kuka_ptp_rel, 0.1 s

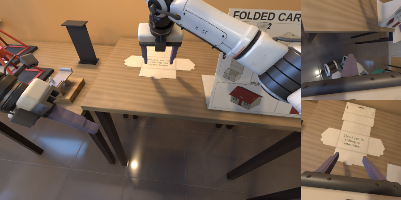R joints 86 6 -70 69 -125 93 56, 634 -11 74, 45 0 -89, 1 -100 0, 90. L joints 25 70 -16 131 -73 77 46, 334 168 48, 5 -65 -76, -7 -76 64, 0. Torso joints 216. Base. Head 2 49. Camera 148 3 383, 66 3 -75, 4 -100 0

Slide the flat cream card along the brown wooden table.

; hold
